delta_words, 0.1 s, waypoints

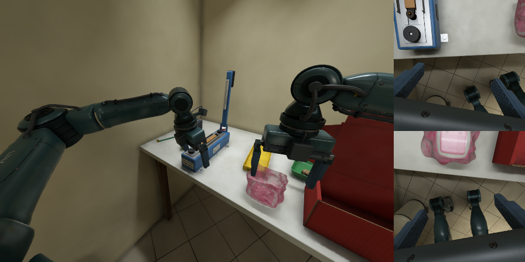R 201 232 240, 0 100 0, 95 0 -32, 110. L -6 279 389, 19 97 15, 60 0 -80, 110. Base. Head 19 25. Camera 428, 0 43 91, 100 0 0

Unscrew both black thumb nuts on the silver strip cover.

R away 1 tipaway 0 L down 1 away 1 tipaway 0 B530526476
